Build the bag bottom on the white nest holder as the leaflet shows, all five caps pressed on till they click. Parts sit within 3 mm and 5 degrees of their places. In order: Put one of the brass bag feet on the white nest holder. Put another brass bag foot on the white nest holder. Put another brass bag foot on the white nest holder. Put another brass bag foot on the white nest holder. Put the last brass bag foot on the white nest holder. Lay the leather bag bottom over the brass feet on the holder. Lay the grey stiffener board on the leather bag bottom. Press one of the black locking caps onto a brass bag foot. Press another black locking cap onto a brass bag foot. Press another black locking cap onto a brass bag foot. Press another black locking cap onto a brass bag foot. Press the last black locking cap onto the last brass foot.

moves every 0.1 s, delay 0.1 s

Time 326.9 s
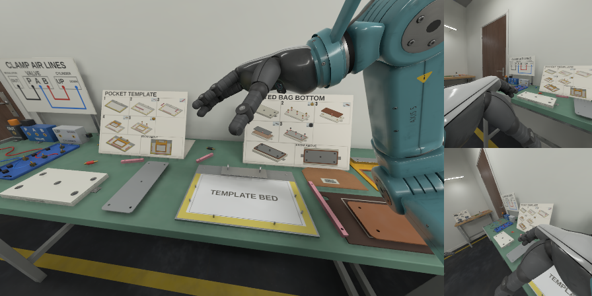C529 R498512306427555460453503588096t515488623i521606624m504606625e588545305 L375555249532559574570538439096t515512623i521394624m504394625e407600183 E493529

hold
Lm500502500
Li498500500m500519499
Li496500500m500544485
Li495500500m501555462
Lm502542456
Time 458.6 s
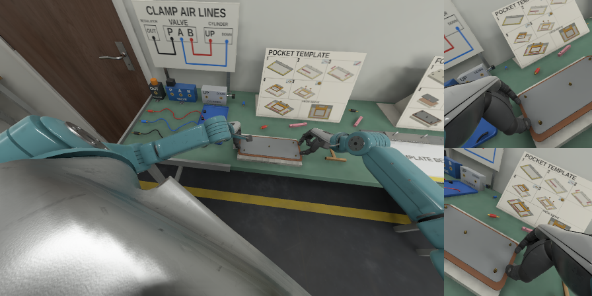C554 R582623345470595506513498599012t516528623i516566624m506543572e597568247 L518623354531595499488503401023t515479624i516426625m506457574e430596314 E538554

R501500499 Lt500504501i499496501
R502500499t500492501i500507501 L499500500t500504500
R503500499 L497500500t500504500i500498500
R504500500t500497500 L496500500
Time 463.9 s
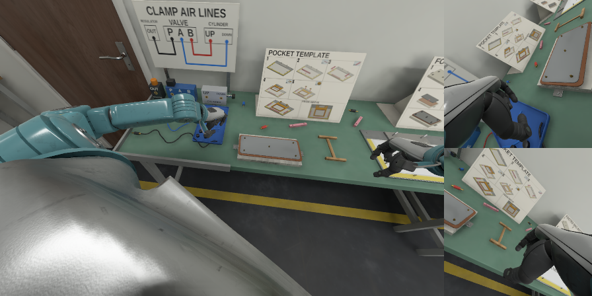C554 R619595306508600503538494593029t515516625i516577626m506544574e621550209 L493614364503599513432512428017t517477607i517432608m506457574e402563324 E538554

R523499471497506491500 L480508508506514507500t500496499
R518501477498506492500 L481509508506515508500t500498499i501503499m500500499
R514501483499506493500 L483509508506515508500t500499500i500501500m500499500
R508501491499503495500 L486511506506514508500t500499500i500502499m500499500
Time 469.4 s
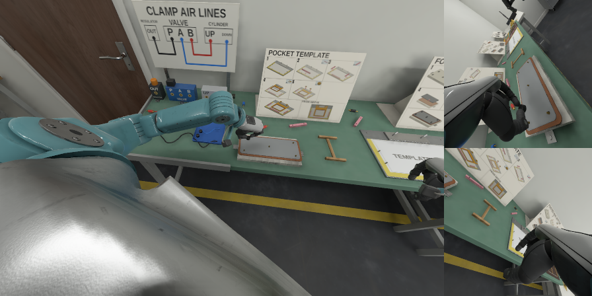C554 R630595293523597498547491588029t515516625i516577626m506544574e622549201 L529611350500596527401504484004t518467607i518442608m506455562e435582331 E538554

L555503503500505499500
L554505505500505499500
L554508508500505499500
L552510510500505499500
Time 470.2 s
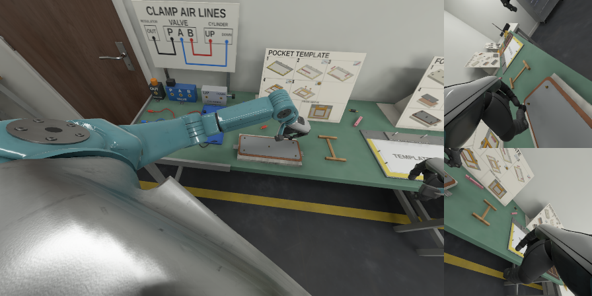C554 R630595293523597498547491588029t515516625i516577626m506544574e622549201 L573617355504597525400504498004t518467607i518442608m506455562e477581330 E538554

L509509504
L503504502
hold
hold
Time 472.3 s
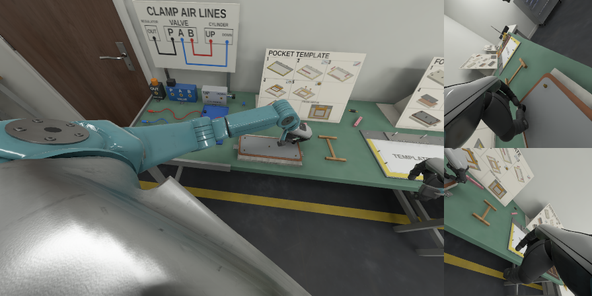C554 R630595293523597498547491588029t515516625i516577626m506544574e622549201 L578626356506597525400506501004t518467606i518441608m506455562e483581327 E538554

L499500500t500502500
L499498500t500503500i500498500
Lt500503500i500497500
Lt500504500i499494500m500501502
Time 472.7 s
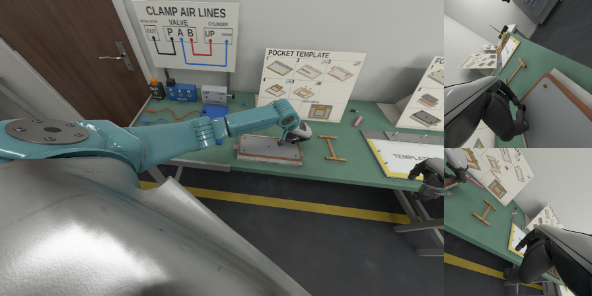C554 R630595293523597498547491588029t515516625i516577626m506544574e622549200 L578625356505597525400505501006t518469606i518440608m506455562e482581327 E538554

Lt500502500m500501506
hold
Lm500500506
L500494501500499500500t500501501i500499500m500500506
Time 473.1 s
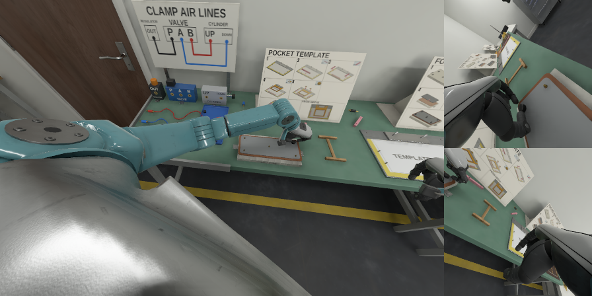C554 R630595293523597498547491588029t515516625i516577626m506544574e622549200 L578625356506597525400505501011t517472606i517435608m506456567e482581327 E538554

L499484501500497500500m500500505
L493478503500492500500m500500504
L482479507501486501500
L472483511501482501500
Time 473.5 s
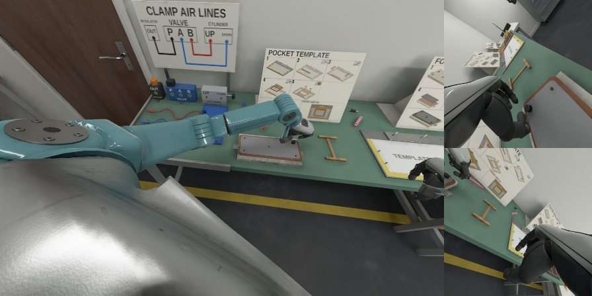C554 R630595293523597498547491588029t515516625i516577626m506544574e622549200 L575618357503597526400505493013t518473607i517434608m506456574e479581329 E538554

L466486515500481501500
L461489516500481501500
L459490517501481501500
L456492518501481501500
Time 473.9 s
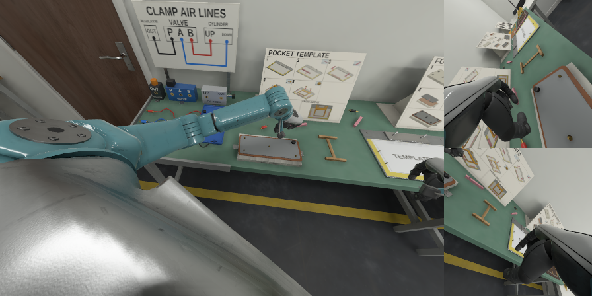C554 R630595293523597498547491588029t515516625i516577626m506544574e622549200 L560613363495596526406505466013t518473607i517433608m506456574e469583331 E538554

L455494519500481501500e471501506
Re501496500 L454496520500481501500
L453498520501481501500
L452499519501481501500
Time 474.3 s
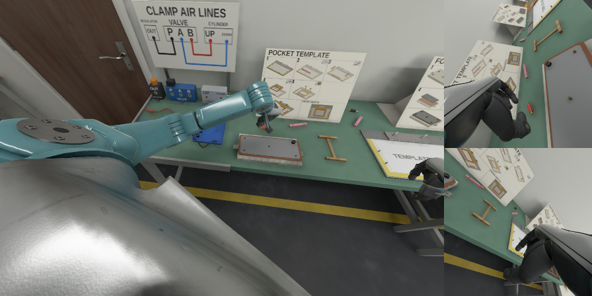C554 R630595293523597498547491588029t515516625i516577626m506544574e622549200 L543610370489596525417504444013t518473607i517433608m506456574e459584333 E538554

L452501519500481502500
L452502520500481502500
L453504521501481501500
L453506520501482501500
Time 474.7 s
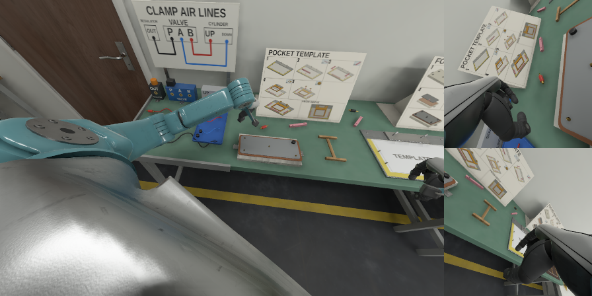C554 R630595293523597498547491588029t515516625i516577626m506544574e622548200 L522610378481596521436504424013t518473607i517433608m506456574e448584332 E538554

L453507520501482501500
L453508520500481501500
L454510519500481501500e480496498
L455512518501481502500e482496498
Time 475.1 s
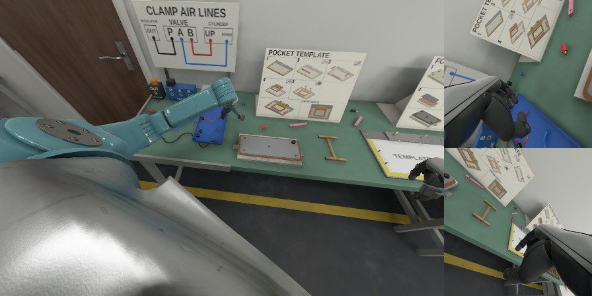C554 R630595293523597498547491588029t515516625i516577626m506544574e622548200 L502613387475596516459504409013t518473607i517433608m506456574e437584331 E538554

L457514518501481502500
L460516517501481501500
L464517516501482501500
L471517513501483501500
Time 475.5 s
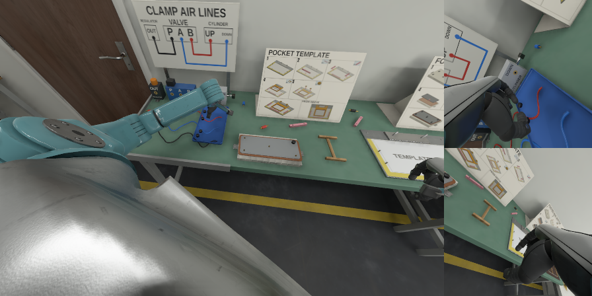C554 R630595293523597498547491588029t515516625i516577626m506544574e622548200 L481619395470595508489505401013t518473607i517433608m506456574e430583329 E538554

L479517509500484501500
L488514505500488501500
L495507502
L499501500501499500500
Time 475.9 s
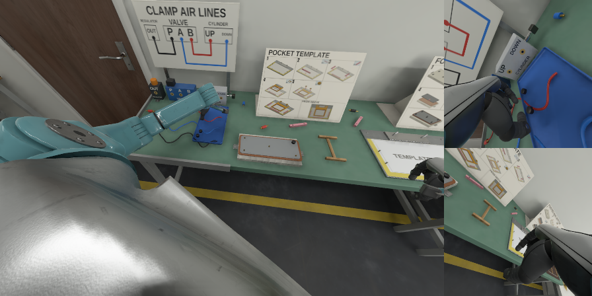C554 R630595293523597498547491588029t515516625i516577626m506544574e622548200 L474625398468595502508505400013t518473607i517433608m506456574e432584328 E538554

hold
hold
L501504501
L501508501
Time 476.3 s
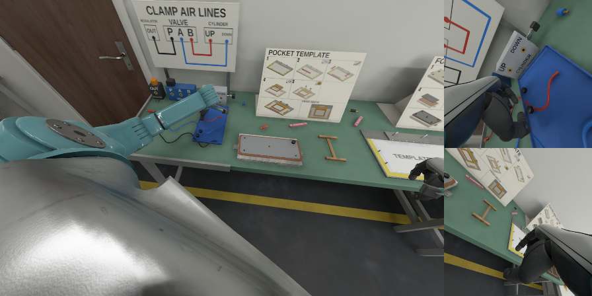C554 R630595293523597498547491588029t515516625i516577626m506544574e622548200 L473626398468595502509506401013t518473607i517433608m506456574e432585328 E538554

L500509501
L500508500
L500507500
L500505500
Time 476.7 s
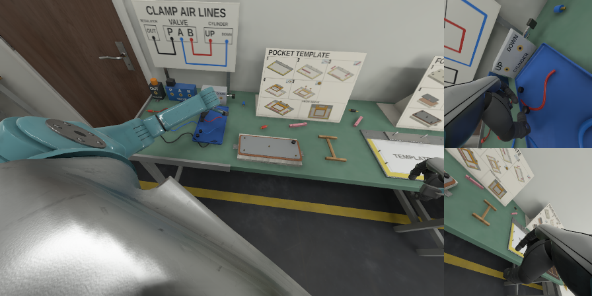C554 R630595293523597498547491588029t515516625i516577626m506544574e622548200 L474629398468595502509505401013t518473607i517433608m506456574e433586328 E538554

L500504500
L500503500
L500502500
hold
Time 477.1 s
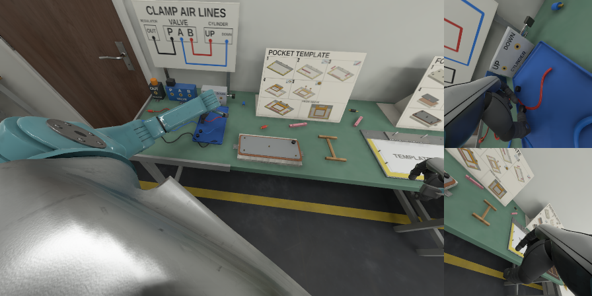C554 R630595293523597498547491588029t515516625i516577626m506544574e622548200 L474631398468595502509506401013t518473607i517433608m506456574e433586327 E538554

hold
Lt500495500i500505500
hold
Li501505500
Lt500498500i501505500
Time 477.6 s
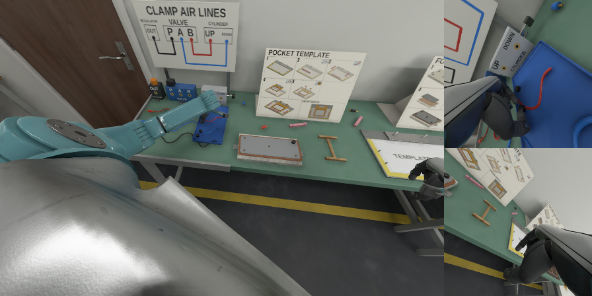C554 R630595293523597498547491588029t515516625i516577626m506544574e622548200 L474631398468595502509506401008t518469607i518437608m506456574e433586327 E538554

Li501505500
Lt500498500i500505500
Lt500502499i500501499
Lt500499498i500502498m500500499
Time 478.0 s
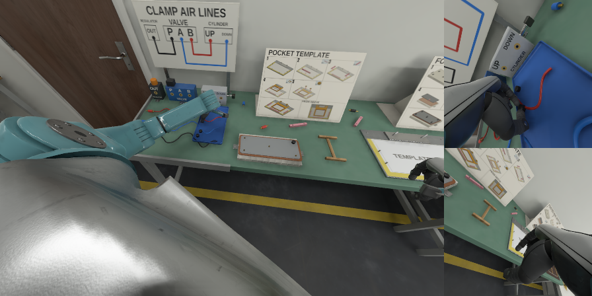C554 R630595293523597498547491588029t515516625i516577626m506544574e622548200 L474631398468595502509506401004t517468607i518441609m506456574e433586327 E538554

Lt501498498i501503498m500500497
Lt501496499i501504499
Li501505498m500500497
Lt500495498i501506497m500500497
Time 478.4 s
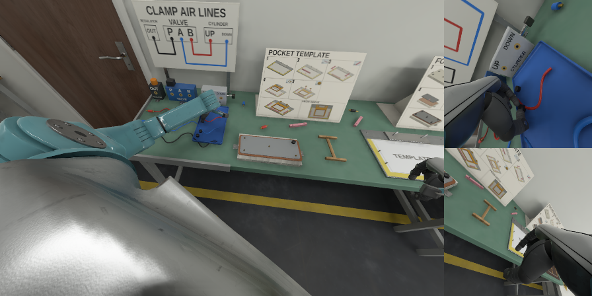C554 R630595293523597498547491588029t515516625i516577626m506544574e622548201 L474631398468595503509506401003t518467606i519442608m506456572e433586327 E538554

Lt500494497i501507496m500500497
Lm500500497
hold
L500499500i501507497m500500497
L500488500
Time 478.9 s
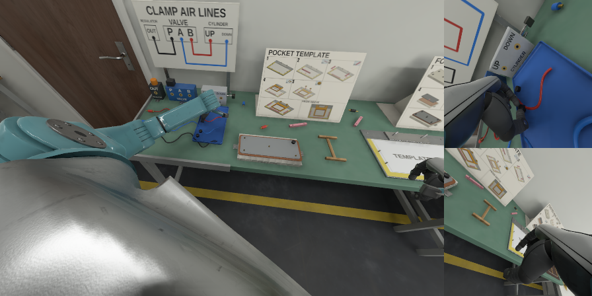C554 R630595293523597498547491588029t515516625i516577626m506544574e622548201 L474631398468595502509506401003t518467607i518442608m507456567e433586327 E538554

L501475500500502500500m500500497
L507464496500508500500
L515460490499514500500e490486508
L524464485499517500500m500499498
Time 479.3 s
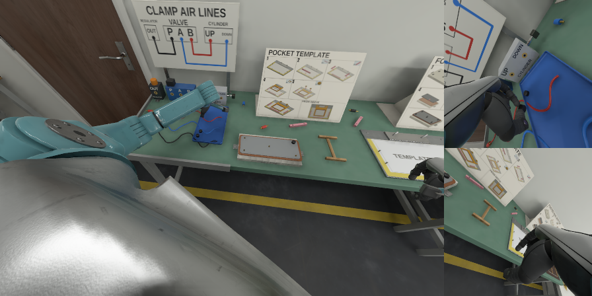C554 R630595293523597498547491588029t515516625i516577626m506544574e622548200 L476619397468595505501506400003t518467607i518442609m507456564e431584329 E538554

L530471482499518500500
L536479479499518499500
L538484477499519499500
L540488476499519499500
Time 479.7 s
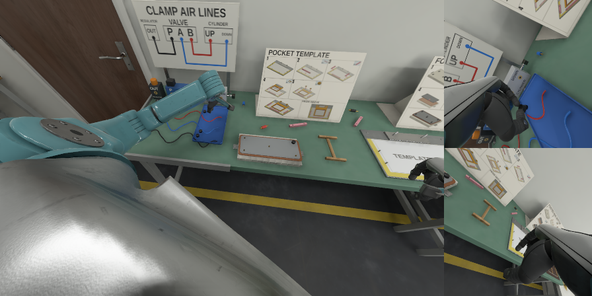C554 R630595293523597498547491588029t515516625i516577626m506544574e622548200 L491607388472595513471505404004t518467607i518442609m507455562e432581331 E538554

L541491476499519500500
L543494475499519499500
L544496474499519499500
L544498474500518499500
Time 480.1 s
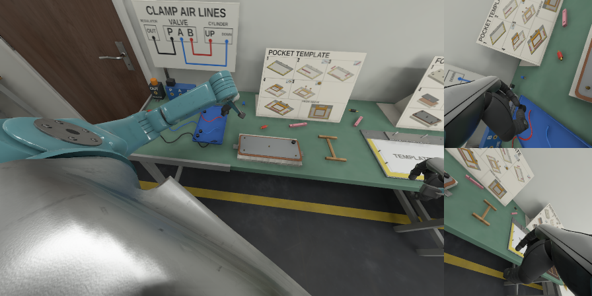C554 R630595293523597498547491588029t515516625i516577626m506544574e622548200 L509604378477595520446504416004t518467607i518442609m507455562e440583332 E538554

L544500474500518499500
L544502474499519500500e522502501
L544503473499519500500e523501501
L544504473499519499500
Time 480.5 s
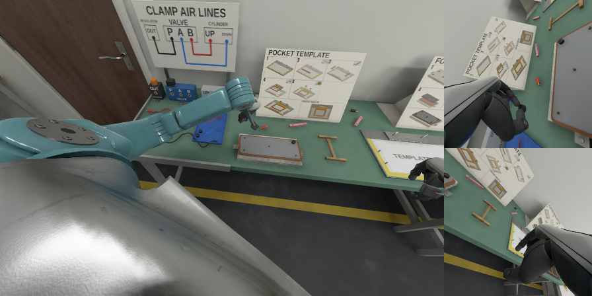C554 R630595293523597498547491588029t515516625i516577626m506544574e622548201 L528605367483595525425504434004t518467607i518442609m507455562e450584333 E538554

L544505474499519499500
L543507475499519499500
L543508475499519499500
L542509475500519499500
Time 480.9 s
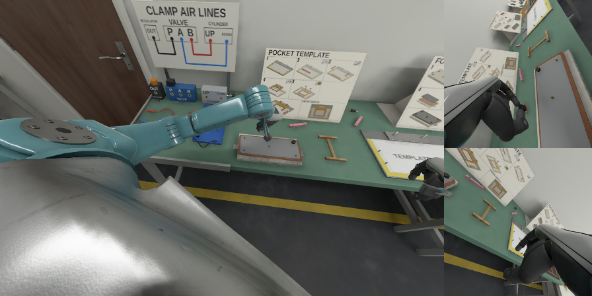C554 R630595293523597498547491588029t515516625i516577626m506544574e622548201 L547608356491596527410503457004t518467607i518442609m507455562e461585331 E538554

L541510475500518499500
L539512476499519499500
L538513478499519499500
L534514480499519499500
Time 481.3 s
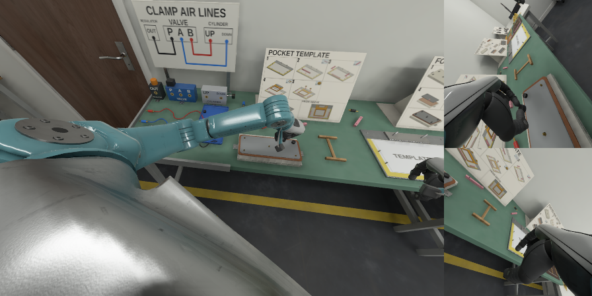C554 R630595293523597498547491588029t515516625i516577626m506544574e622548201 L562612347498596528402504480004t518467607i518442609m507455562e469585329 E538554

L531515482499518498500
L523516486499517498500
L515515491500515499500t500495498i502508496
L507509496500509499500
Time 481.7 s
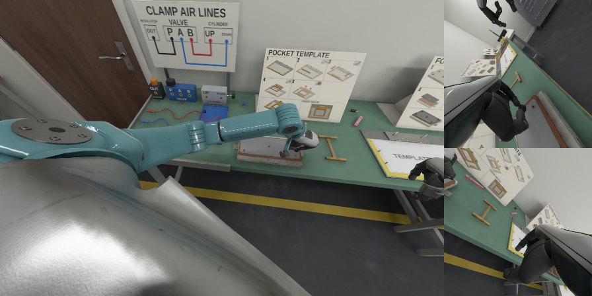C554 R630595293523597498547491588029t515516625i516577626m506544574e622548201 L574618340506596527400505505004t518467607i518442609m507455562e477585327 E538554

hold
hold
L500500500500500500500
hold
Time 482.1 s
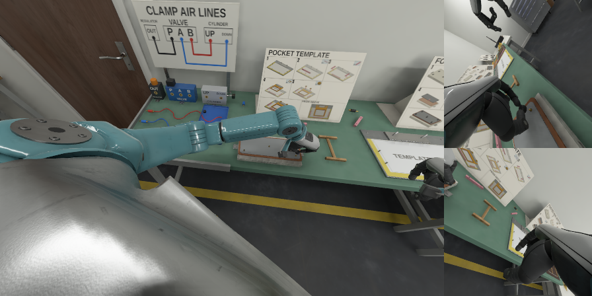C554 R630595293523597498547491588029t515516625i516577626m506544574e622548200 L576620339508596526401506511004t517468608i519443608m507455562e477584327 E538554

L500502500
L500505500
L500507499
L500507499
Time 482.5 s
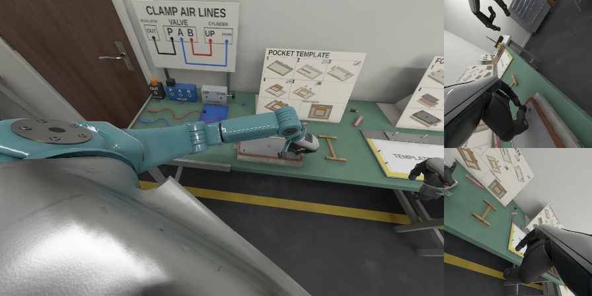C554 R630595293523597498547491588029t515516625i516577626m506544574e622548200 L576621339508596526401506511004t517468608i519443608m507455562e477585326 E538554

L500506500
L500505500
L500504500
L500505500
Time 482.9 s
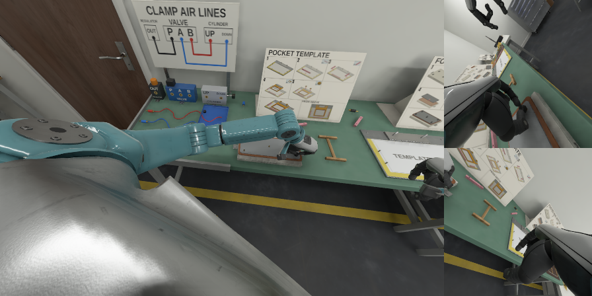C554 R630595293523597498547491588029t515516625i516577626m506544574e622548200 L576624339508596526401505511004t517468608i519443608m507455562e477586326 E538554

L500506500
L500507500
L499508500
L499510500
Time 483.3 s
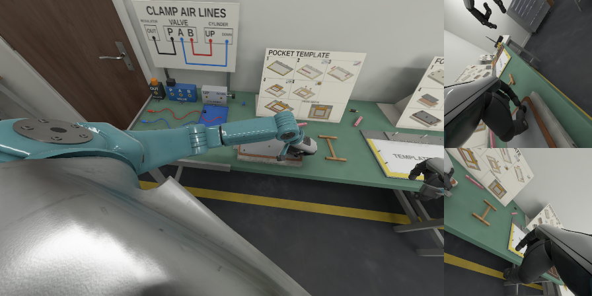C554 R630595293523597498547491588029t515516625i516577626m506544574e622548201 L576625339509596526401506511004t517467607i519442608m507455562e477586325 E538554

L499511501
L499511500
L499508501t501497499i500504498
L499504501t500500501i500501500
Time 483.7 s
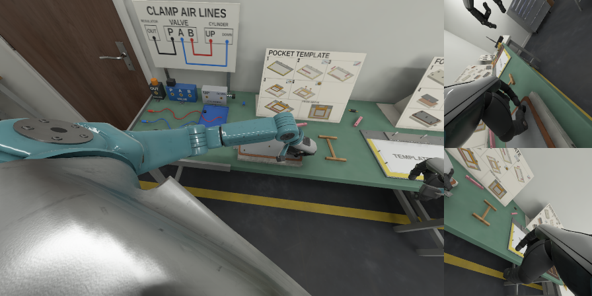C554 R630595293523597498547491588029t515516625i516577626m506544574e622548201 L577625339509596527401506511004t516467606i519442608m507455562e478586325 E538554

L499501501t500501500i500499500
L500499501500500501500t500503500i500498500
L500498501t500503500i500497500
Lt500505501i499494500m500501502
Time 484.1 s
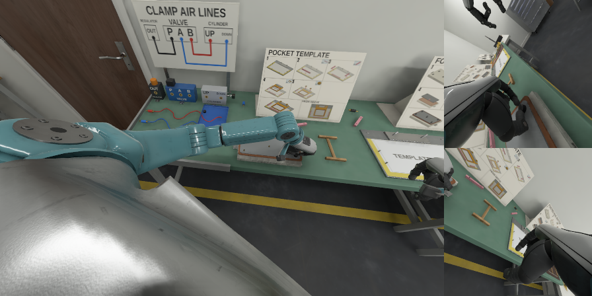C554 R630595293523597498547491588029t515516625i516577626m506544574e622548200 L576625339508596526401505511006t516469606i519441608m507455562e477586325 E538554

Lt501503500i499494500m500501506
Lt501501500m500502507
Lm500501507
L500499500t501500500i499499500m500500506
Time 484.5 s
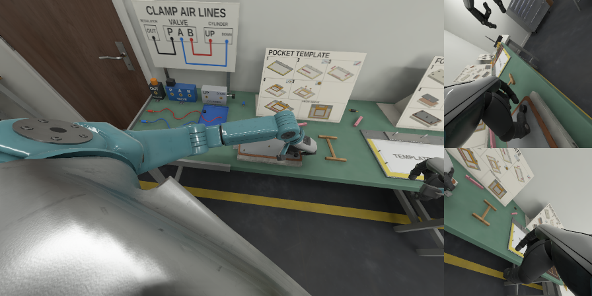C554 R630595293523597498547491588029t515516625i516577626m506544574e622548200 L576625339508596526401505511012t517472607i518434608m507457569e477586325 E538554

L499490500500498500500
L497481501500494500500
L491480503500489500500m500500501
L483483506500484500500
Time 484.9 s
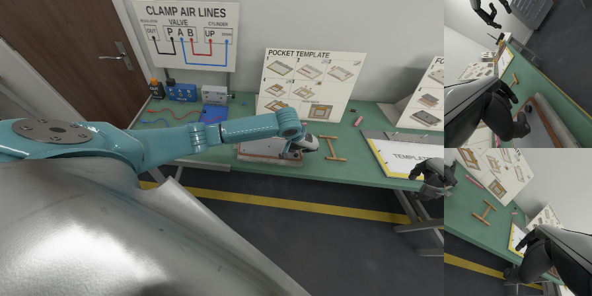C554 R630595293523597498547491588029t515516625i516577626m506544574e622548200 L574619340506596527400505502012t518472607i517434608m507457573e477585326 E538554

L476486509500481501500
L471488511500481501500e484502504
L468490512501481501500
L466492512501481501500
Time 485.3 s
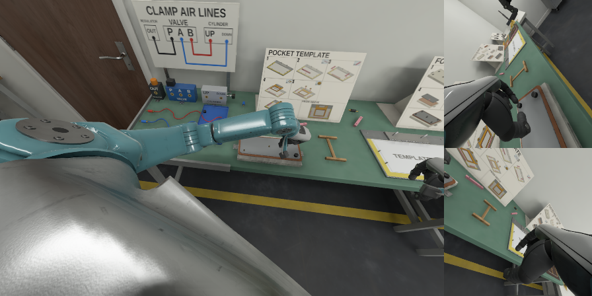C554 R630595293523597498547491588029t515516625i516577626m506544574e622548200 L562613344498596528403505475012t518472607i517434608m507457574e470587327 E538554

L465493513500481501500
L463494514500481501500
L462495515501481501500
L461496514501481501500
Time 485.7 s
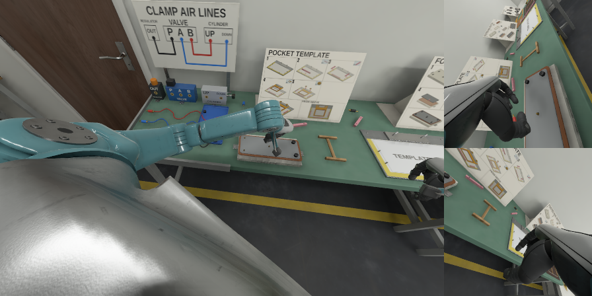C554 R630595293523597498547491588029t515516625i516577626m506544574e622548200 L546610350490596526414505449012t518472607i517434608m507457574e461589328 E538554

L461498514500481501500
L461499515500481501500
L461500515500481501500
L460501515500481501500
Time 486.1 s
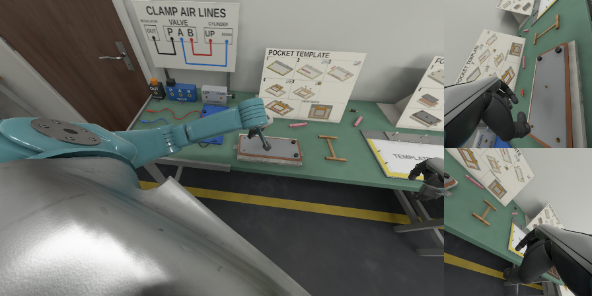C554 R630595293523597498547491588029t515516625i516577626m506544574e622548200 L529610356482596522431504427012t518472607i517434608m507457574e453590327 E538554

L460503515500481501500e479499500
L460504516501481501500e479498500
L460504516501481501500e479499499
L460505515500481501500e480499497
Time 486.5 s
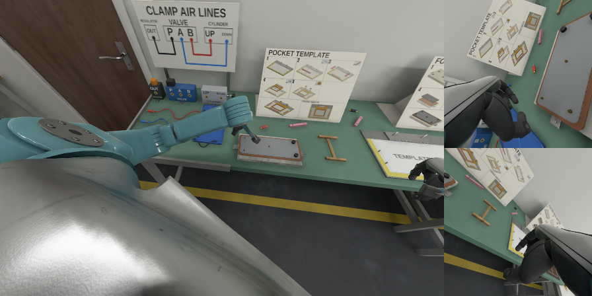C554 R630595293523597498547491588029t515516625i516577626m506544574e622548200 L514611361477596518451504413012t518472607i517434608m507457574e445590327 E538554

L461507515500481501500e481499496
L462508515500481501500e482499496
L462509514501481501500
L463510514501481501500
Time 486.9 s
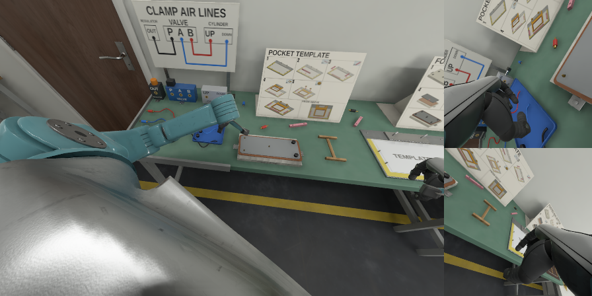C554 R630595293523597498547491588029t515516625i516577626m506544574e622548200 L497614367472596510477504403012t518472607i517434608m507457574e437589325 E538554

L464511514500481501500
L466512513500481501500
L468514512501481501500
L471515511501481501500
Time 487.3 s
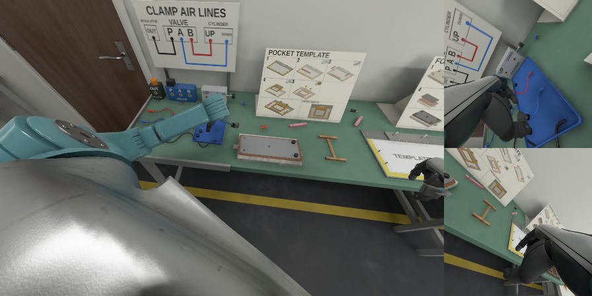C554 R630595293523597498547491588029t515516625i516577626m506544574e622548200 L480619373470595502509505400012t518472607i517434608m507457574e430590322 E538554

L477516509500481501500
L484516507500483500500
L492510503501490500500
hold
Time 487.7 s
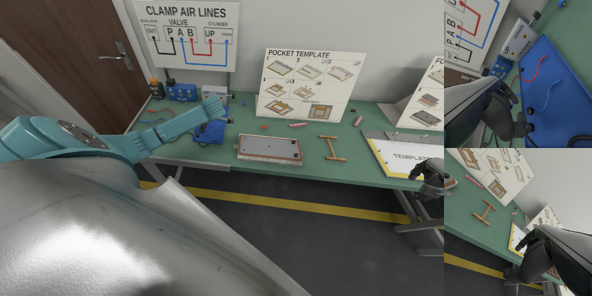C554 R630595293523597498547491588029t515516625i516577626m506544574e622548200 L473625376470595495530505405012t518472607i517434608m507457574e431591321 E538554

L500500500
L500500500500500500500
hold
L500503500
L500507500
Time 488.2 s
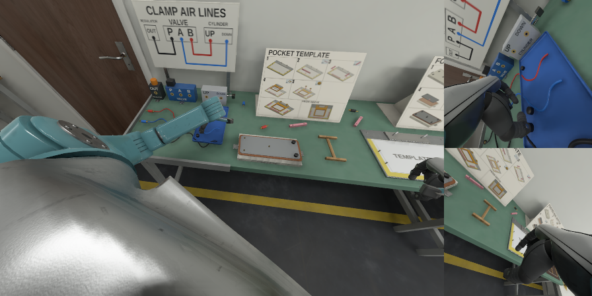C554 R630595293523597498547491588029t515516625i516577626m506544574e622548200 L473625376470595495531505405012t518472607i517434608m507457574e431592321 E538554

L500509500
L500508500
L500507501
L500506501
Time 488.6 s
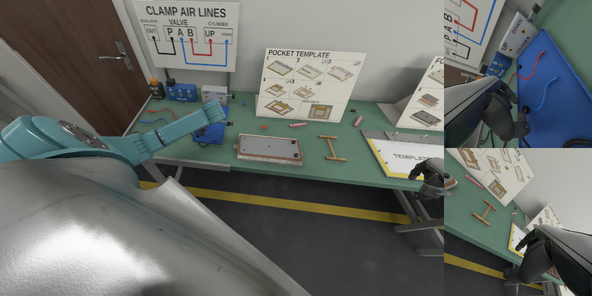C554 R630595293523597498547491588029t515516625i516577626m506544574e622548200 L473629376470595495531505405012t518472607i517434608m507457574e431592320 E538554

L500505500e500499502
L500504500
L500502500
hold
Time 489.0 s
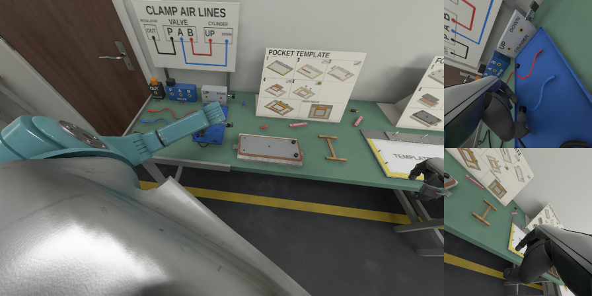C554 R630595293523597498547491588029t515516625i516577626m506544574e622548200 L473631376470595495531506405012t518472607i517434608m507457574e431592320 E538554

Lt500497500i500503500
Lt500495500i501505500
Li501506500
Li501506500
Lt500498500i501506500
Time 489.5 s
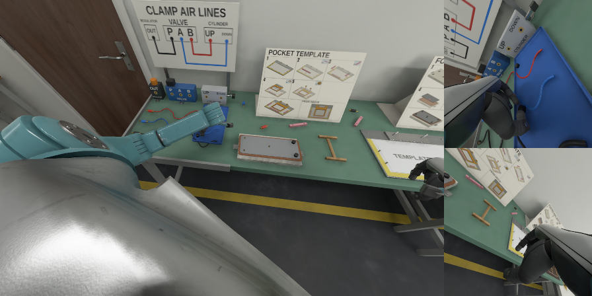C554 R630595293523597498547491588029t515516625i516577626m506544574e622548200 L473631376470595495531505405006t518468607i518438608m507457574e431592320 E538554

Li501506500
Lt500502499i500501499
L500501500t500499498i500502498m500500499
Lt500497497i500503497m500500497
